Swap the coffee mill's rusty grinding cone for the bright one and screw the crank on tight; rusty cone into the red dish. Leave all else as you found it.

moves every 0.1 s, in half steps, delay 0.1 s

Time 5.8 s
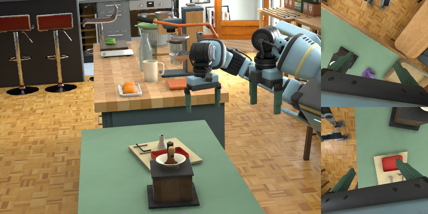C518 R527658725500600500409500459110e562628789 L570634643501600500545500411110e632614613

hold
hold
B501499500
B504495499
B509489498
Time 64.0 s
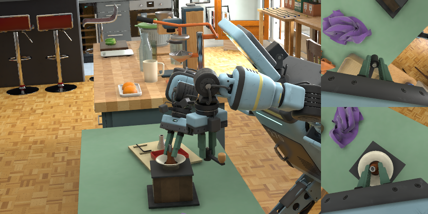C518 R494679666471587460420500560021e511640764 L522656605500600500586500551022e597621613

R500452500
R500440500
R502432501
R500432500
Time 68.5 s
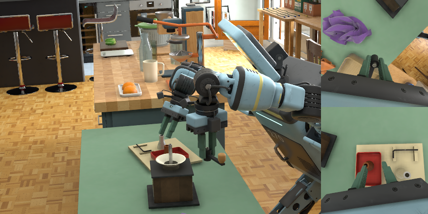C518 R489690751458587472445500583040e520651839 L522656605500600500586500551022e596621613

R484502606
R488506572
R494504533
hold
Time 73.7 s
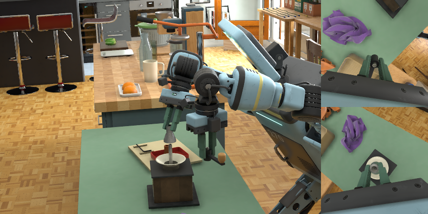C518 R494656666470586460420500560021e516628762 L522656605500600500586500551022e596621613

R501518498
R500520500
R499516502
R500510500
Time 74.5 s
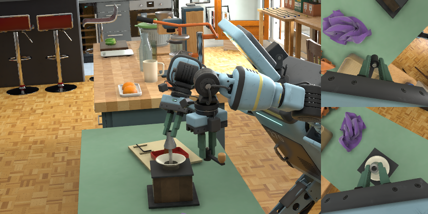C518 R494661666470587460420500560021e515631762 L522656605500600500586500551022e596621613

R500510500
R502524501
R500540500
R500550500
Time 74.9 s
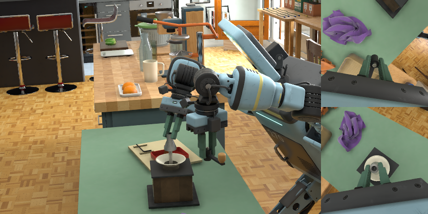C518 R494664666469586460420499560021e514632763 L522656605500600500586500551022e596621613

R500554500e490520508
R500552500e491520506
R500542500e492520504
R500532500e494516501
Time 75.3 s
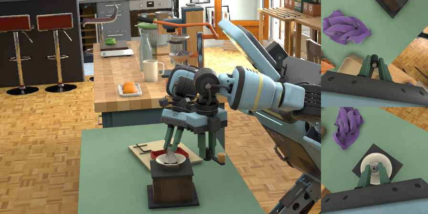C518 R494675666469586460420500560021e512637764 L522656605500600500586500551022e596621613

R500518500e497508500
R500510500e499502502
hold
hold
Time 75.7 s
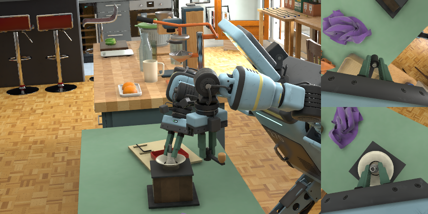C518 R494679666469586460420500560021e511639765 L522656605500600500586500551022e596621613

hold
hold
R500504500
R500502500501500498519
hold
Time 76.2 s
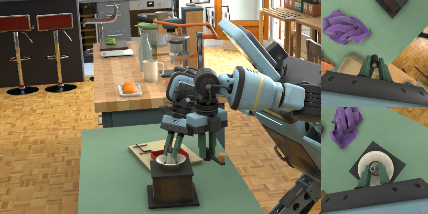C518 R494679666470586460420500560021e511639765 L522656605500600500586500551022e596621613

hold
hold
R502496501
R505484506
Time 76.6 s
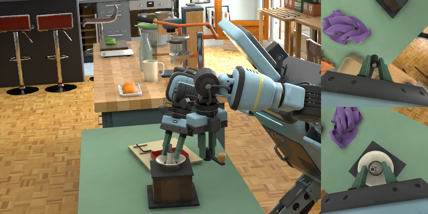C518 R494680666470587460420500560040e511639764 L522656605500600500586500551022e596621613

R511468515
R519448525
R519436535500506497500
R512448542495522487500
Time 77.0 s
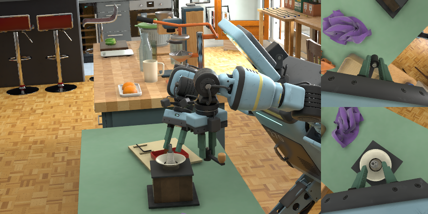C518 R497673669470587460420500560040e511636767 L522656605500600500586500551022e596621613

R500472549491542474500e497482535 L498500503500502500500
R486498554490564461500e495492538 L487500525500506500500
R476516559489582453500 L476500554500510500500
R471524563490590449500 L465502585498516499500
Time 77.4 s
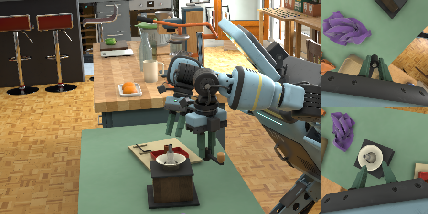C518 R497666679474589463444517581040e511632775 L521656607500600500587500550022e596621614

R470526564491594450500e490514539 L454502607500520500500e460488540
R471526563495596452500e494508537 L451502615500522500500e453488550
R471524563499596456500e494510533 L451502615500524500500e448492556
R471524563503598458500e495510531 L450502616500524500500e445498561
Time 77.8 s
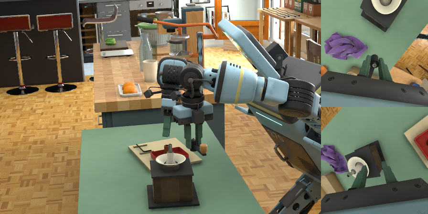C518 R490672693487595471518531593040e508635784 L512656629500600500593500537022e587619622

R471524563504600459500e496508529 L448502615500522500500e446500570
R471524563508600461500e498506528 L451502615500522500500
R471524563511600464500e499506526 L454506607500520500500
R471524563515600469500e498506520 L465518581500516500500
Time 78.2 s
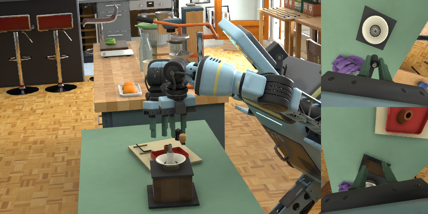C518 R484677707499598479584512553040e508637790 L501657654500600500598500520022e575619637

R472524561517600468500e498504516 L478530553500510500500
R472522561521600471500e500504514 L489532522
R469522561523600474500e499504512 L497528505
R469522561526600477500e500502507 L501516498
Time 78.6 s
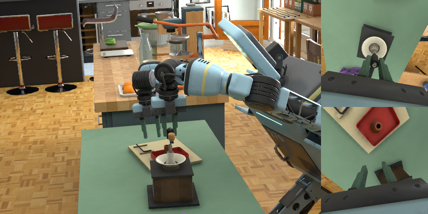C518 R478682721511599488597487480040e507638795 L495663667500600500599500512022e568622646

R471522563531600477500e500500503
R472522561533600481500 L500498500
R472522561536600484500 L500500500500502500500
R471524563539598486500
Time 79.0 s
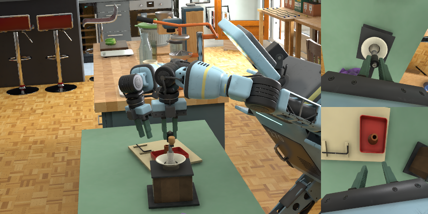C518 R471687735523597497553485416040e507638796 L495665667500600500599500512022e569622645

R471522563542596488500e498506486
R471522563546596491500e498506479
R469520561548596495500e496512475
R469522561549594496500e493522468 L500498500
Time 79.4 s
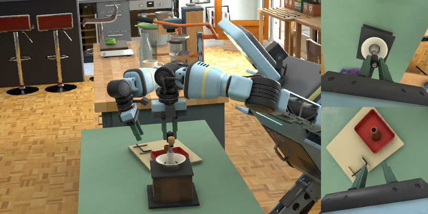C518 R465692749534594506481513403040e506641793 L495665667500600500599500511022e569623645

R471520558550590498500
R478520548544572499500
R485518538536554501500
R489520534530544502500e496522470
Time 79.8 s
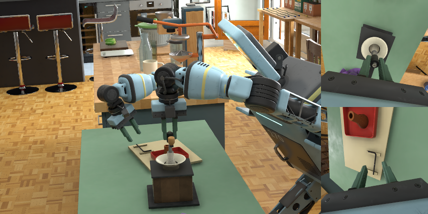C518 R459697761543589514429543444040e505646786 L495665667500600500599500511022e569623645

R499526526522530501500e502508494
R511530515509514501500
R511524508
hold
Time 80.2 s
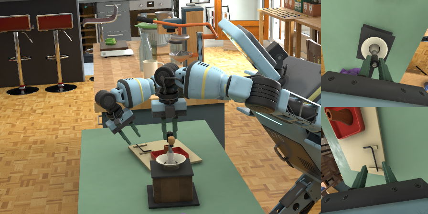C518 R459703767547587518419550470040e505649786 L495665667500600500599500511022e569622645

hold
R500500500
hold
L500502500
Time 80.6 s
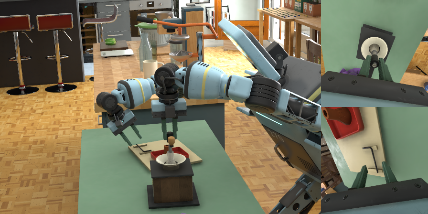C518 R459704767546587517419549470040e505648787 L495665667500600500599500511022e569623645

L500508500
L501514498
L501516498
L500514500
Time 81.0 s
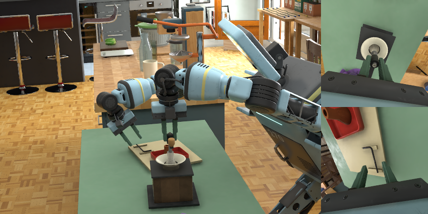C518 R459704767546587517419549470040e505648787 L495667667500600500599500511022e569623644

L500512500
L500508500
hold
hold
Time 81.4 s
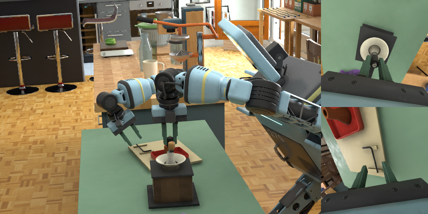C518 R459704767546587517419549470040e505648787 L495669667500600500599500511022e568624643

L500504500
L500510500
L501518498
L500522500
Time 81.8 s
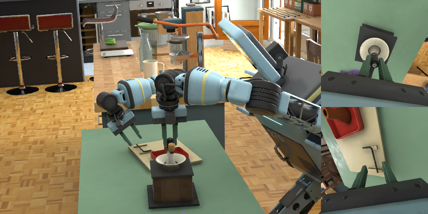C518 R459704767546587517419549470040e505648787 L495672667500600500599500511022e568625642

L500520500
L500514500
hold
hold
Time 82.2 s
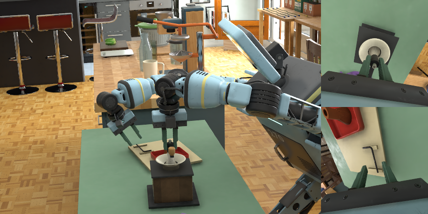C518 R460704767546587517419549470040e505648787 L495674667500600500599500511022e568626641

hold
L501504498
L501502498500500500512
L501500498
hold
L500500500
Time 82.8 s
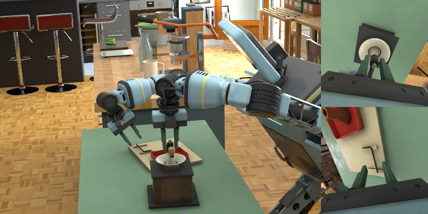C518 R459704767546587517419549470040e505648787 L495674667500600500599500511034e568626641

L499498502
L499488502
L502474501
L502468501
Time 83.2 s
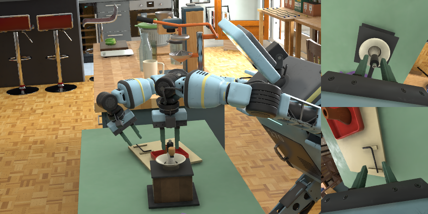C518 R459704767546587517419549470040e505648787 L495673667500600500599500511034e568626641

L500472500500500500466
L500484500
hold
hold
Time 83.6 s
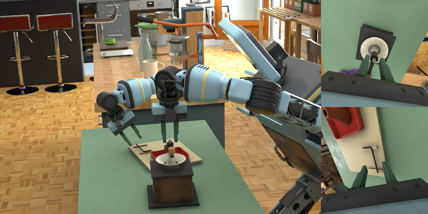C518 R459704767546587517419549470040e505648787 L495667667500600500599500511020e568624643

hold
hold
R503502500501500498473 L500500500500506500500
R509514501 L501500498500546500500e500500500
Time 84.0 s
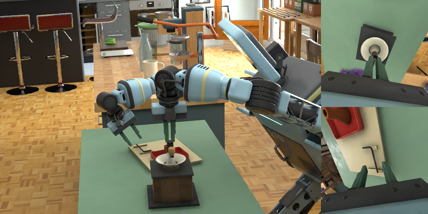C518 R459704767546587517419549470040e505648787 L495667667500600500599500511009e568624643

R514526505 L501500498500588500500
R519534508 L501500498500606500500
R520536507 L500500500500610500500e495512497
R517528504 L500500500499610502500
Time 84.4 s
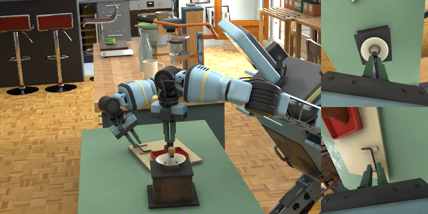C518 R462709768547586518419550470013e505648792 L495667667500600501591500458009e568626642

R508516503e500508514 L500500500499610502500
Re498508506 L501500498500610500500
R503506502 L501500498500612500500e496506499
L500500500497612500500
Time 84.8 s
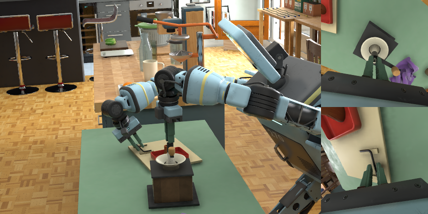C518 R464712769547587518419550470012e505649795 L495667667500600501520501402009e567628641

L500500500497610500500
L500500500500610500500e498508499
L500500500500610500500
L501500498500610500500
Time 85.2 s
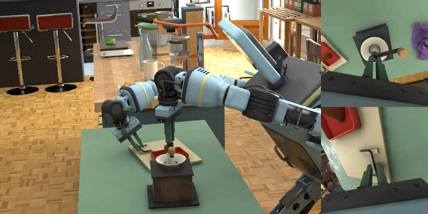C518 R464712769546587517419550470013e505649796 L495667667500600500449500414009e566630641

R502506501501498498500 L501500498500610500500e500504497
L500500500499610502500
L500500500499612502500
L500500500497612500500
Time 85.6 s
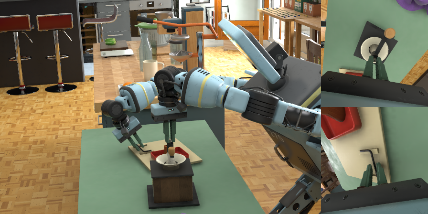C518 R464712769546587518419550469013e505649795 L495667667500600500402500480009e566631641

L500500500497610500500e498506499
L500500500500610500500
L501500498500610500500e500502497
L501500498500610500500
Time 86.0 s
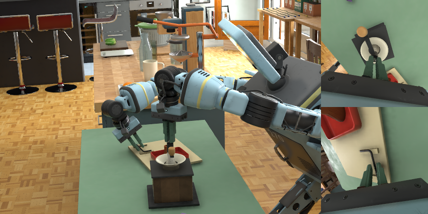C518 R464712769546587518419550469013e505649795 L495667667500600500420500560009e565634640

L501500498500610500500
L501500498500610500500e498504499
L501500498499604502500
L501500498499564502500
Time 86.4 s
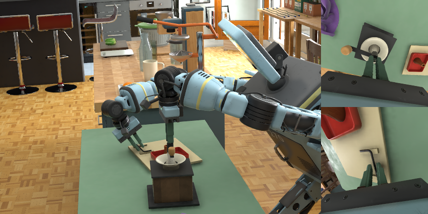C518 R464712769546587518419550469012e505649795 L495668667500600500490500600009e565635640

L501500498498522499510
L501500498498504499509
hold
hold
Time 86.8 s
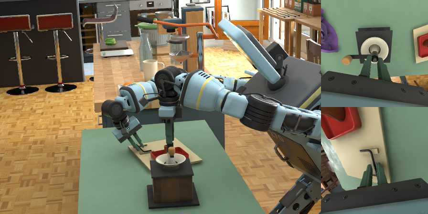C518 R464712769546587518419550469013e505649795 L495668667500600500519500598019e565635640

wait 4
L499500502
hold
hold
hold
R502504501 L499500502501450498512
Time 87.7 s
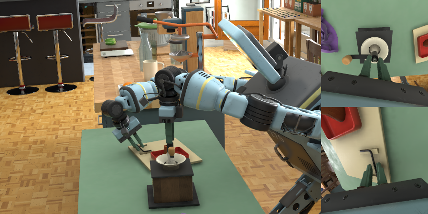C518 R464712769546587518419550469013e505649795 L495667667499600500519500598018e564635640

R500502500501500498487 L499500502501400498500e506492502
L500500500500384500500
L500498500500384500500
L500502500500382500500e502494501
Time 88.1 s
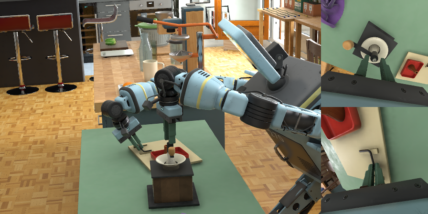C518 R464712769547586518419550469004e505650795 L495667667500600500442500582030e565634641

R500500500 L500502500500382500500
L500500500500382500500e503490502
L500500500503382500500
L500500500501382498500
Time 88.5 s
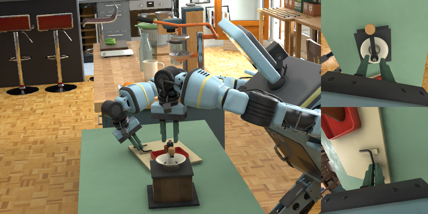C518 R464712769547586518419550469004e505649795 L495668667500600499402500517030e565633641

L500500500501384498500e501490506
L500500500500384500500
L500498500500382500500
L500500500500382500500e503490502
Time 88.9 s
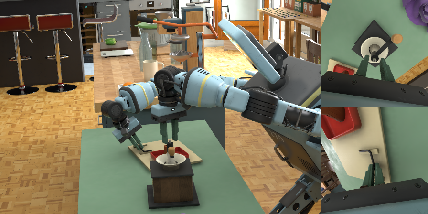C518 R464712769547586518419550469004e505650795 L495667667500600500424500435030e566631641

L500502500500382500500
L500500500501382498500e504488505
L500500500501382498500
L500500500500382500500
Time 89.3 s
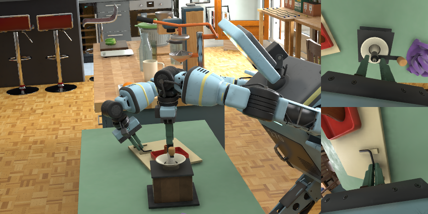C518 R464712769547586518419550469004e505649795 L495667667501600500503500400030e566629642

L500500500500382500500e507490500
L500500500500382500500
L499500502502384501500e505486503
L500500500502384501500
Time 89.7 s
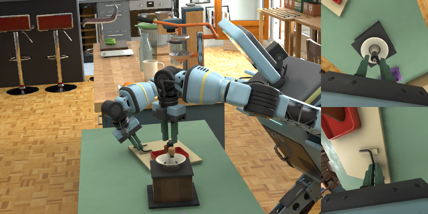C518 R464712769547586518419550469004e505649795 L495668667500600500580500440030e567627642

L501500498501382498500
L500500500501382498500e504486508
L499500502500382500500
L500500500500382500500
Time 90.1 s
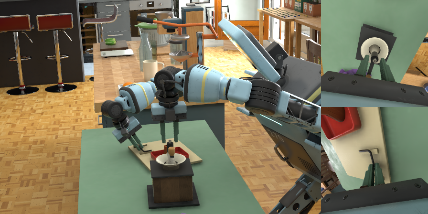C518 R464712769547586518419550469004e505649795 L495667667500600500594500534030e569623644

L500500500500392500470e506486509
L500500500500432500500
L502500501500476500500
L500500500
